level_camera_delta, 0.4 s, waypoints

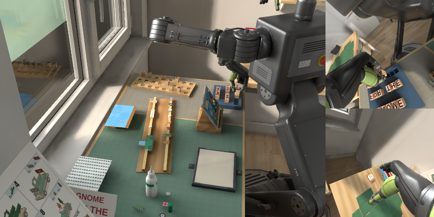R 517 489 1667, 0 100 0, -39 0 92, 96, tips 15 -12 123, 21 106 124, 4 106 125, -13 107 122, -28 104 102. L 348 781 1358, 0 100 0, -98 0 20, 6, tips 15 -31 124, 16 -59 126, 6 -45 62, -10 -43 56, -22 -42 51. Base. Camera 853, 0 55 84, 100 -1 0

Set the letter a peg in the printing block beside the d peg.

R500500500 L500503500500499500494t501487496i502512496m500501501r500500500l501500500 B500500500
